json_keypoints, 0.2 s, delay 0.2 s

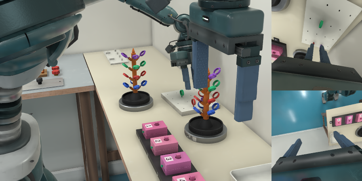R 315 -363 324, 0 0 -100, 0 100 0, 110. L 556 256 80, 3 -29 -96, 99 14 -1, 21. Base. Camera 88 -767 515, 24 90 -37, 96 -27 -5
{"right": {"points": [315.0, -362.5, 443.8, 315.1, -427.5, 323.8, 314.9, -297.5, 323.9]}, "left": {"points": [552.1, 291.2, 194.7, 576.0, 259.2, 79.7, 535.6, 253.5, 80.2]}, "base": [0.0, 0.0, 0.000]}

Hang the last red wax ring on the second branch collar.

{"right": {"points": [314.9, -362.4, 443.9, 315.0, -427.4, 323.9, 314.9, -297.4, 323.9]}, "left": {"points": [545.0, 260.0, 184.1, 567.3, 230.7, 68.1, 526.6, 228.6, 68.0]}, "base": [0.0, 0.1, 0.000]}
